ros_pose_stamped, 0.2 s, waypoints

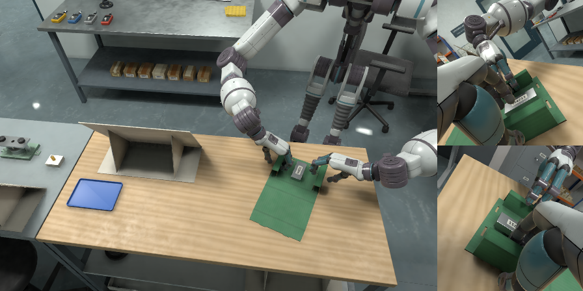R 629 -89 29, 0 10 -100, -1 100 10, 38, tips 21 29 153, 30 88 154, 6 88 154. L 628 100 62, 0 -40 -91, 0 91 -40, 50, tips 21 -23 153, 30 -93 155, 6 -93 154. Base. Camera 1416 72 1042, -57 -32 -76, -46 89 -3
right_pose: {position: {x: 0.6289, y: -0.0890, z: 0.0287}, orientation: {x: -0.004, y: 0.999, z: 0.049, w: 0.001}}
right_gripper: {position: 0.0384}
right_thumb: {thumb_x: 0.0213, thumb_y: 0.0290, thumb_z: 0.1529}
right_index: {index_x: 0.0299, index_y: 0.0877, index_z: 0.1542}
right_middle: {middle_x: 0.0060, middle_y: 0.0879, middle_z: 0.1543}
left_pose: {position: {x: 0.6281, y: 0.0996, z: 0.0619}, orientation: {x: -0.002, y: 0.978, z: -0.207, w: 0.002}}
left_gripper: {position: 0.0496}
left_thumb: {thumb_x: 0.0214, thumb_y: -0.0230, thumb_z: 0.1534}
left_index: {index_x: 0.0302, index_y: -0.0929, index_z: 0.1548}
left_middle: {middle_x: 0.0059, middle_y: -0.0930, middle_z: 0.1540}
base: {forward: 0.0000, left: 0.0000, turn_left: 0.000}

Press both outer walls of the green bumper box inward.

right_pose: {position: {x: 0.6282, y: -0.0869, z: 0.0337}, orientation: {x: -0.003, y: 0.999, z: 0.046, w: 0.001}}
right_gripper: {position: 0.0372}
right_thumb: {thumb_x: 0.0212, thumb_y: 0.0291, thumb_z: 0.1530}
right_index: {index_x: 0.0302, index_y: 0.0869, index_z: 0.1547}
right_middle: {middle_x: 0.0059, middle_y: 0.0874, middle_z: 0.1542}
left_pose: {position: {x: 0.6426, y: 0.1055, z: 0.0718}, orientation: {x: -0.002, y: 0.978, z: -0.206, w: 0.001}}
left_gripper: {position: 0.0411}
left_thumb: {thumb_x: 0.0214, thumb_y: -0.0290, thumb_z: 0.1534}
left_index: {index_x: 0.0302, index_y: -0.0869, index_z: 0.1548}
left_middle: {middle_x: 0.0059, middle_y: -0.0880, middle_z: 0.1550}
base: {forward: 0.0000, left: 0.0000, turn_left: -0.001}
